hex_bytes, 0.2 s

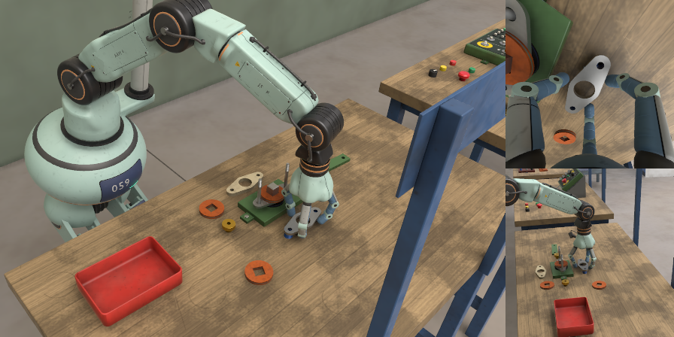R 155 769 804, 1 100 0, 70 0 -71, 60, tips 0 -43 146, 31 17 146, -31 17 146. Base. Camera 791, 3 61 79, 100 -5 0

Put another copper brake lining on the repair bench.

8008008008008008008AF80082780082781F80E7DE81F80E800800800
